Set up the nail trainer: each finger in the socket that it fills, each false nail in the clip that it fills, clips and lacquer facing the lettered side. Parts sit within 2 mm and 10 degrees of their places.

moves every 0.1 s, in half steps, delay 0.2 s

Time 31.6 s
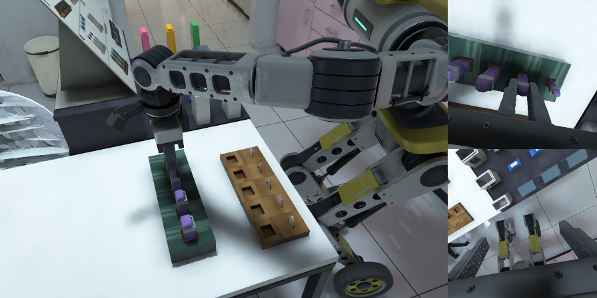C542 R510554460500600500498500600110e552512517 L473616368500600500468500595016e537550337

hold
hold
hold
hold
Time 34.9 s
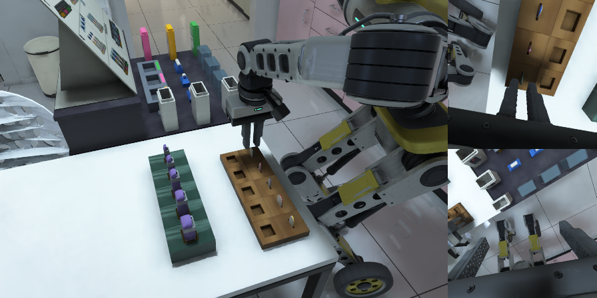C542 R510554460500600500498500600110e552512517 L516622390500600500405500468014e546540330

L503518499
L500512500
L500506500
L500502500
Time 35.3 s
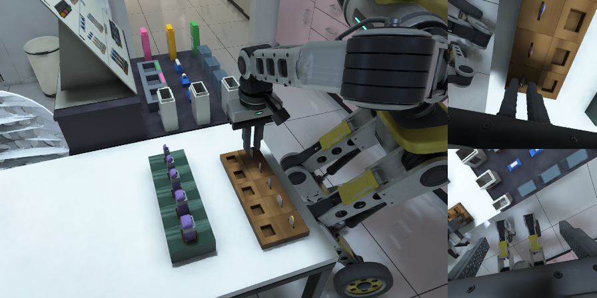C542 R510554460500600500498500600110e552512517 L517624390500600500405500468014e546542330

L500500500500500500485
hold
L500500500
hold
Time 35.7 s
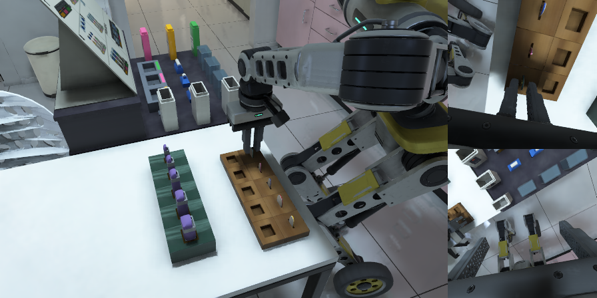C542 R510554460500600500498500600110e552512517 L517625390500600500405500468014e545542330

hold
hold
L500474500
L496448495
L479444472
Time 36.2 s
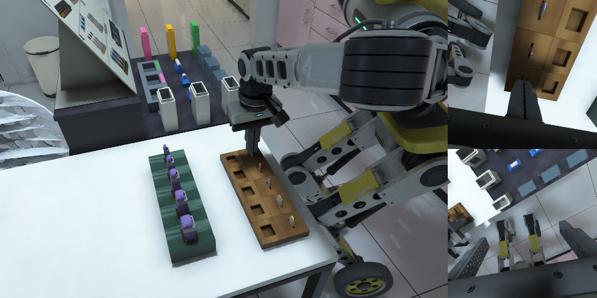C542 R510554460500600500498500600110e552512517 L517625390500600500405500468001e545542330

L461452447
L449460431
L444464427e525502479
L442468426e518498487
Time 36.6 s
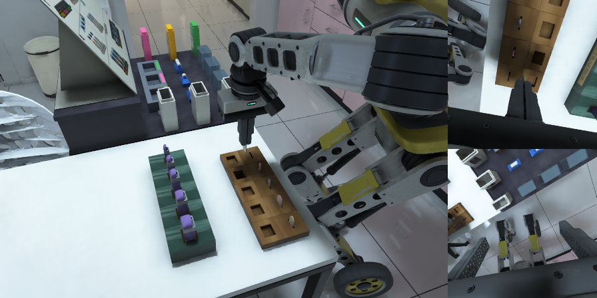C542 R510554460500600500498500600110e552512517 L511613382500600500405500468001e551540326

L442472426
L443476424
L443476424
L442478423
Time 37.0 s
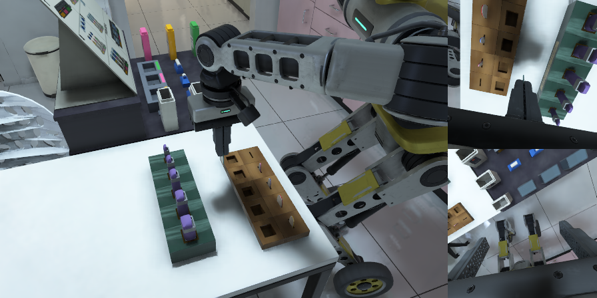C542 R510554460500600500498500600110e552512517 L498606365500600500405500468001e555541322

L444484427
L454494439
L466502454
L481504476
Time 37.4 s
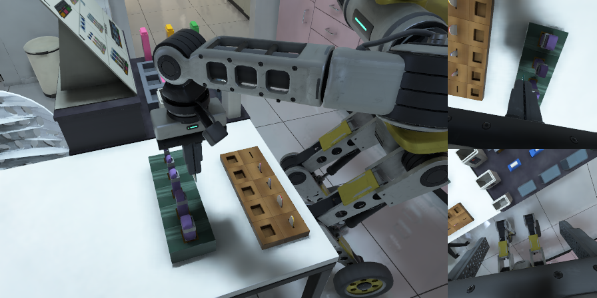C542 R510554460500600500498500600110e552512517 L486602349500600501405501468001e553543322

hold
hold
L500498500
hold
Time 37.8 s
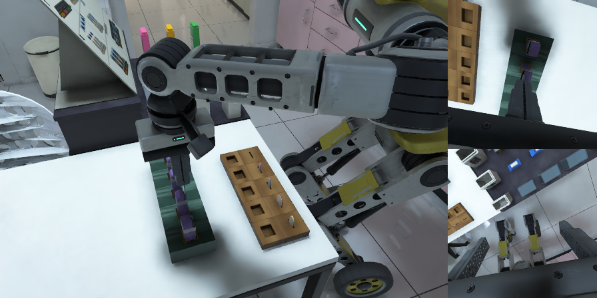C542 R510554460500600500498500600110e552512517 L482603344500600500405500468001e551544323

hold
L500508500
L500516500501500498500
L500518500
L497518501
L498520499
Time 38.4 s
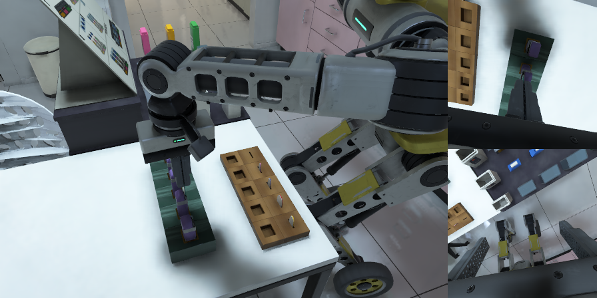C542 R510554460500600500498500600110e552512517 L482604344500600500405500468001e551544323

L500520500
L502514501
hold
hold
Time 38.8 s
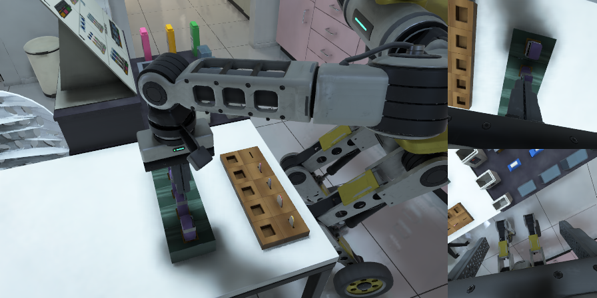C542 R510554460500600500498500600110e552512517 L482608344501600500405501468001e550546323

L500502500501500498514
L500500500
Le498492504
hold
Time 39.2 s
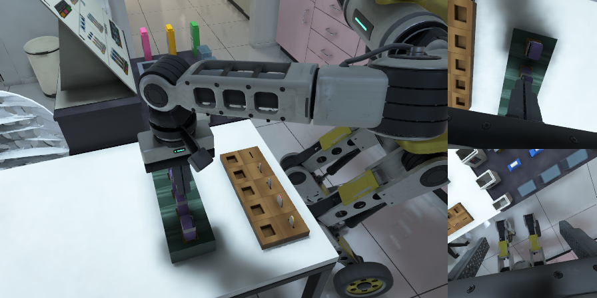C542 R510554460500600500498500600110e552512517 L482609344501600500405501468008e550546323

hold
hold
hold
hold
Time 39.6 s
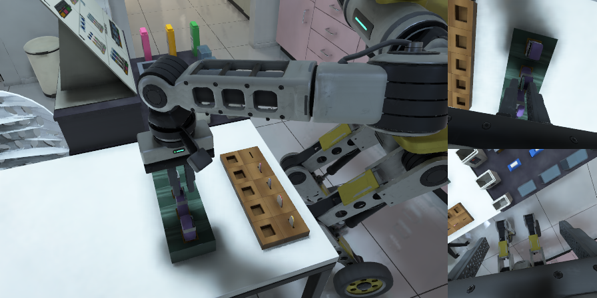C542 R510554460500600500498500600110e552512517 L482609344501600501405501468015e550545324

hold
L500472500499500502500
L506448501
L539466508499500502500
L577500514e557516454
L593522516
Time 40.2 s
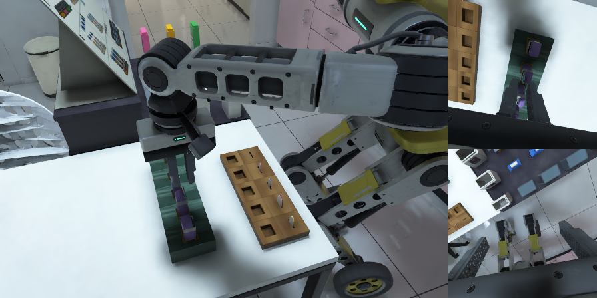C542 R510554460500600500498500600110e552512517 L484602345500600500405500468015e551543324

L595534517
L597540518
L597544518
L593546516
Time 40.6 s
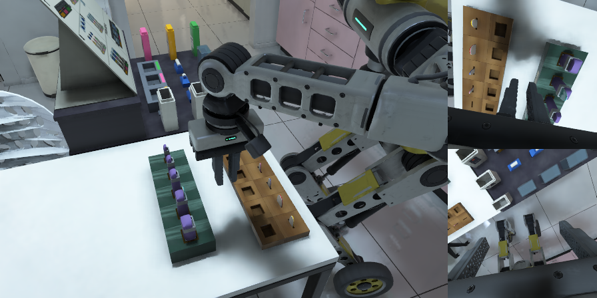C542 R510554460500600500498500600110e552512517 L504607348499600500405499468015e565548313

L589546516
L572546514
L552540510
L527524505
